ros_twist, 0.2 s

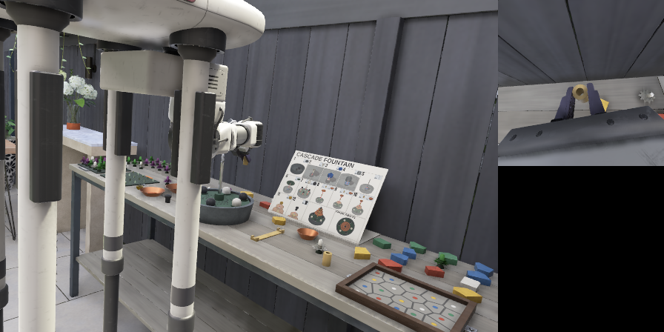R 930 465 181, 72 12 -68, 16 -99 -1, 23. Base. Camera -305 -690 446, 73 67 -17, 69 -72 11

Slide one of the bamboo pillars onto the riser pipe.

twist: {linear: {x: -0.104, y: -0.054, z: 0.045}, angular: {x: 0.00, y: 0.00, z: 0.44}}
gripper: {position: 0.000}
cmd_vel: {linear: {x: 0.000, y: 0.000}, angular: {z: 0.00}}
